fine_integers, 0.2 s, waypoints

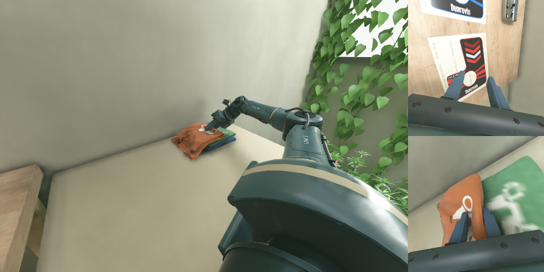R 460 -690 65, 71 14 -69, -26 -85 -45, 29. L 445 250 192, 60 -17 -78, 61 -54 58, 44. Base. Head -56 28. Camera 80 -76 407, 49 -73 -47, -83 -56 0
45963,-69045,6479,-25424,6122,-10191,2867,44504,24987,19206,23265,11772,6655,4394,0,0,0,-9791,4891

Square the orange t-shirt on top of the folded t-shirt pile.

46100,-68600,6282,-25343,6140,-10274,1958,44507,24956,19224,23267,11770,6655,4394,-4,0,-2,-9776,4893
